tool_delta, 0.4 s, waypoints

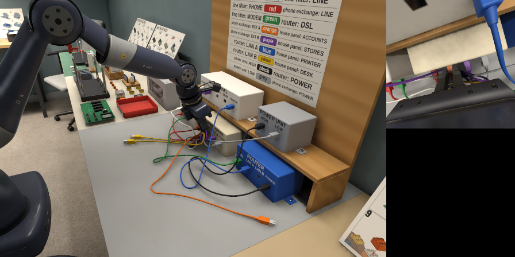R 42 431 785, 33 93 16, 45 0 -90, 13. Base. Camera 486, 0 48 88, 100 -1 0

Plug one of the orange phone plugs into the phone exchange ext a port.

R500500501500502500487 B500500500
